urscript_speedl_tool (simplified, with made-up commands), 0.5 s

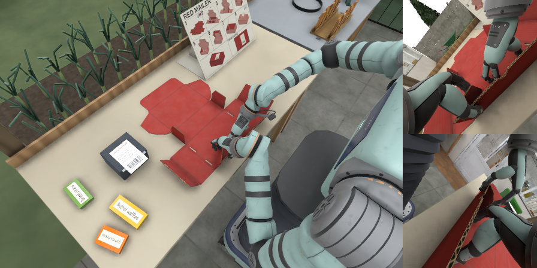R 152 816 506, -9 99 7, -66 -1 -75, 79, tips 13 -7 104, 18 84 106, 3 86 105. L 102 767 414, -1 100 0, 74 0 -67, 40, tips 13 -16 105, 17 -66 105, 4 -72 105. Base. Camera 829, 2 84 54, 100 -3 0

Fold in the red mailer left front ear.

right: speedl(in_tool([0.000, 0.000, 0.000, 0.00, 0.00, 0.00]), a=5)
right: rq_move(16)
right: set_thumb([0.000, 0.000, 0.000])
right: set_index([0.001, 0.001, -0.002])
right: set_middle([0.000, 0.000, 0.000])
left: speedl(in_tool([0.009, 0.003, 0.001, 0.00, 0.00, 0.00]), a=5)
left: rq_move(232)
left: set_thumb([0.000, -0.033, -0.007])
left: set_index([0.000, 0.029, -0.003])
left: set_middle([0.000, 0.032, -0.003])
set_base([0.000, 0.000, 0.000])
